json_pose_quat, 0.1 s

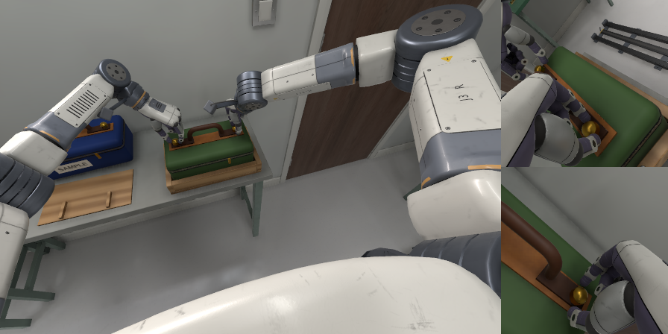R 627 -127 157, 0 -1 -100, 99 12 0, 17, tips 15 24 124, 15 70 126, 7 43 73, -10 40 66, -21 39 59. L 627 74 159, -1 0 -100, 36 93 0, 7, tips 16 -31 124, 15 -63 125, 7 -43 67, -9 -40 59, -21 -40 54. Base. Camera 120 -22 633, 56 -18 -81, -30 -95 0
{"right": {"position": [0.627, -0.127, 0.157], "rotation": [0.003, 0.663, 0.749, -0.002], "gripper": 0.017, "thumb": [0.015, 0.024, 0.124], "index": [0.015, 0.070, 0.126], "middle": [0.007, 0.043, 0.073], "ring": [-0.010, 0.040, 0.066], "little": [-0.021, 0.039, 0.059]}, "left": {"position": [0.627, 0.074, 0.159], "rotation": [0.002, -0.181, -0.983, 0.002], "gripper": 0.007, "thumb": [0.016, -0.031, 0.124], "index": [0.015, -0.063, 0.125], "middle": [0.007, -0.043, 0.067], "ring": [-0.009, -0.040, 0.059], "little": [-0.021, -0.040, 0.054]}, "base": [0.000, 0.000, 0.000]}

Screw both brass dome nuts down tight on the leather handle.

{"right": {"position": [0.628, -0.127, 0.158], "rotation": [0.001, 0.602, 0.798, 0.002], "index": [0.014, 0.070, 0.126], "middle": [0.007, 0.043, 0.074]}, "left": {"rotation": [0.002, -0.258, -0.966, 0.002], "gripper": 0.000, "thumb": [0.015, -0.043, 0.121], "index": [0.016, -0.054, 0.122], "middle": [0.007, -0.043, 0.064], "ring": [-0.010, -0.041, 0.057], "little": [-0.021, -0.041, 0.053]}}
